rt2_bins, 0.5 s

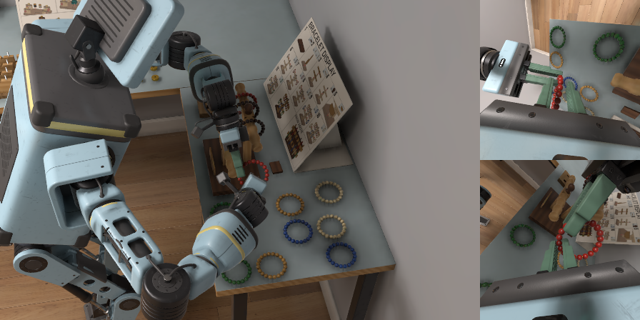R 444 -217 179, 23 78 -58, 62 34 71, 11. L 436 -183 209, 9 -60 -79, 24 79 -57, 25. Base. Camera 92 -1253 1481, 21 64 -74, 96 -29 1

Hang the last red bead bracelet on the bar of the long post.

0 128 128 128 129 128 128 194 128 128 128 128 128 128 254 128 128 128
